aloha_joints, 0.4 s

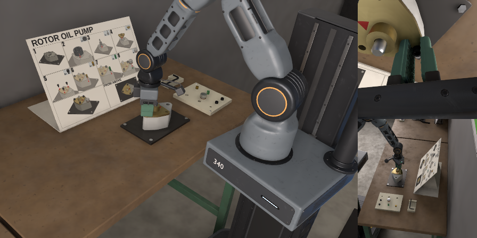R joints 76 34 117 0 28 142, 159 -386 78, 0 0 -100, 61 79 0, 12. Torso joints 591. Base. Camera 832 405 737, -61 -58 -55, -74 66 11
[1.322, 0.596, 2.049, 0.005, 0.492, 2.472, 0.13, 0.591, 0.000, 0.000, 0.000]

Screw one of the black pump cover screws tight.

[1.322, 0.597, 2.046, 0.006, 0.494, 2.472, 0.29, 0.591, 0.000, 0.000, 0.000]
